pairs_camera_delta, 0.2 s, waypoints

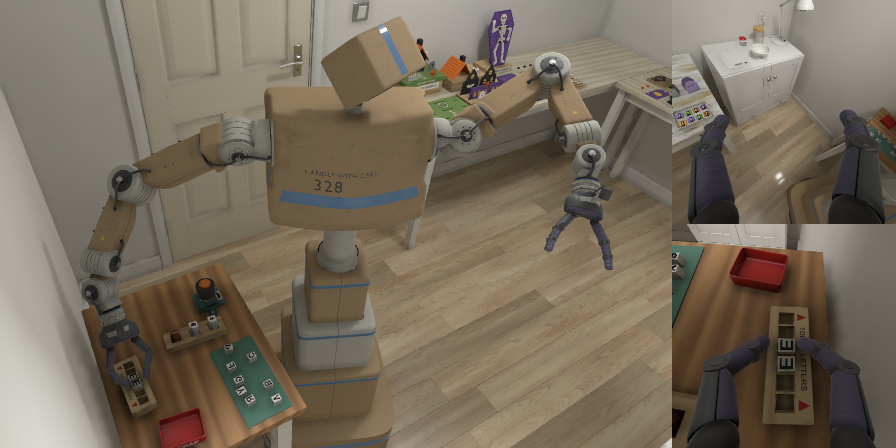R -500 381 1281, 34 94 5, -83 33 -45, 32, tips 0 -25 146, 0 24 147. L 545 69 1149, -24 92 -31, -95 -29 -12, 126, tips 0 75 146, 0 -74 147. Base. Camera 1229, 7 -75 -66

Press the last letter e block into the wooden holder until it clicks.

R: position x=+9 y=-8 z=+5 rotation rx=+0.0 ry=+0.0 rz=-0.1 grip=+1 thumb thumb_x=+0 thumb_y=+0 thumb_z=+0 index index_x=+0 index_y=+1 index_z=-1 | base forward=+0 left=+0 turn_left=+0.0
